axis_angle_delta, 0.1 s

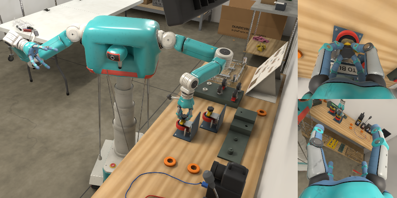R 342 -319 349, 21 92 -33, 91 -31 -29, 126, tips 0 -73 123, 72 0 123, 0 72 123, -72 0 123. L 367 407 105, 0 -1 -100, -74 -67 1, 29, tips 0 20 123, 20 0 122, 0 -22 123, -20 0 123. Base. Camera 1575 377 1012, -82 -11 -56, -15 99 3

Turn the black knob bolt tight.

right position: 0.0 0.0 0.0
left position: 0.1 0.0 0.1; rotation: 0.05 0.26 -0.97 0.6; gripper: 1.4; thumb: 0.0 -1.2 -0.5; index: -1.7 0.0 -0.8; middle: 0.0 1.8 -0.8; ring: 1.7 0.0 -0.8
base: 0.0 0.0 0.0
